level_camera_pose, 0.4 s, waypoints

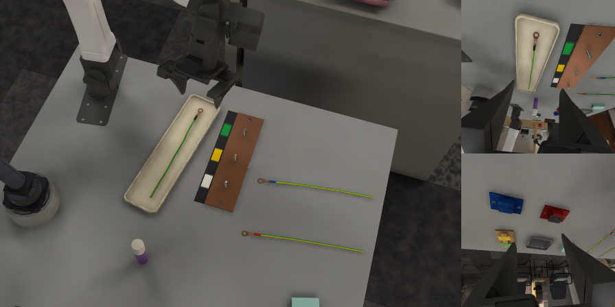R -78 914 102, 39 92 6, -19 1 98, 75. L -40 930 649, -21 87 -44, 90 -1 -44, 75. Camera 1035, 2 87 49, 100 -2 0
R480728275539592506481501598075 L490733412479587456590499456075

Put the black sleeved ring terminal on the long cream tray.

L490731412477586455590501456075
